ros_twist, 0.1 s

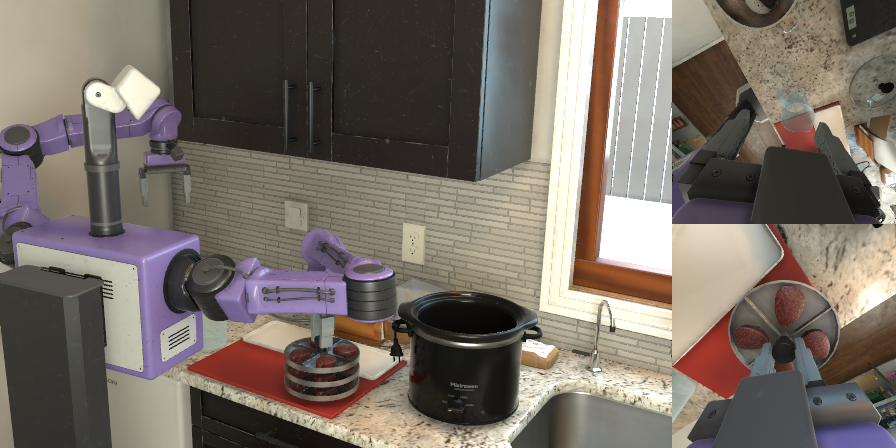R 375 -302 1042, 0 1 -100, -58 -82 0, 32. L 480 203 1277, 0 0 -100, 77 -64 0, 94. Base. Camera -1099 -1089 1780, 86 44 -27, 46 -89 1

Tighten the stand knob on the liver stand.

right_twist: {linear: {x: -0.004, y: 0.009, z: -0.003}, angular: {x: 0.00, y: -0.02, z: -2.08}}
right_gripper: {position: 0.024}
left_twist: {linear: {x: 0.000, y: 0.000, z: 0.000}, angular: {x: 0.00, y: 0.00, z: 0.00}}
left_gripper: {position: 0.094}
cmd_vel: {linear: {x: 0.000, y: 0.000}, angular: {z: 0.00}}
